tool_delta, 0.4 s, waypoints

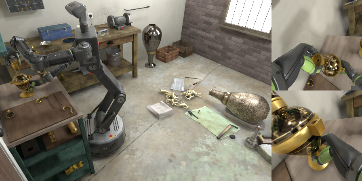R -965 945 1343, -49 46 -74, -83 0 55, 34, tips 16 20 124, 26 68 125, 7 69 125, -10 43 56, -22 42 51. L -964 687 1342, 1 100 -1, 100 -1 -5, 47, tips 16 -17 124, 21 -78 125, 4 -79 126, -12 -72 122, -28 -89 109. Base. Camera 1785, 0 58 82, 100 0 0

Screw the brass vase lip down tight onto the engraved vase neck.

R495500502500499501485t503543482i495478492m498480491r500500500l500500500 L499502500501500593485t501473493i499518497m501512497r500502500l500502501 B500500500
